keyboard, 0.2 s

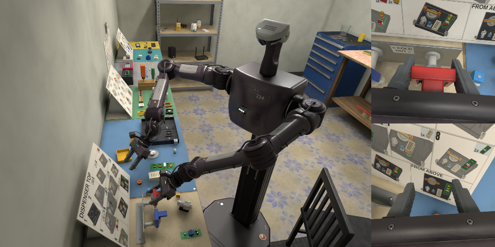R -246 868 862, -56 73 -39, -57 0 82, 55. L -121 931 719, -74 66 -12, -17 0 99, 54. Base. Camera 1037, 2 58 82, 100 -4 0

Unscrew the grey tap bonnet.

R> a1 f1 L> d1 r9 x10
